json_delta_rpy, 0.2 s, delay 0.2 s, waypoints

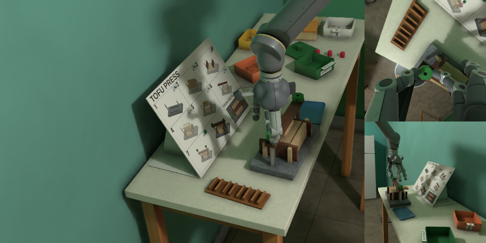R 501 111 149, 1 1 -100, 58 -81 0, 30, tips 0 -27 175, 30 95 176, 0 25 178, -30 98 175. Base. Camera -20 1197 1015, 51 -66 -55, -83 -54 -12

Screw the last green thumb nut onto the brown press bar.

{"arm": {"position": {"x": 0.0, "y": -0.8, "z": -0.1}, "rotation": {"roll": 0.1, "pitch": 0.5, "yaw": -44.1}, "grip": 0.10, "thumb": {"thumb_x": 0.0, "thumb_y": 12.9, "thumb_z": -4.0}, "index": {"index_x": 0.0, "index_y": -0.2, "index_z": 0.1}, "middle": {"middle_x": 0.0, "middle_y": -19.0, "middle_z": -6.1}, "ring": {"ring_x": 0.0, "ring_y": -2.9, "ring_z": 1.0}}, "base": {"forward": 0.8, "left": 0.0, "turn_left": 0.0}}
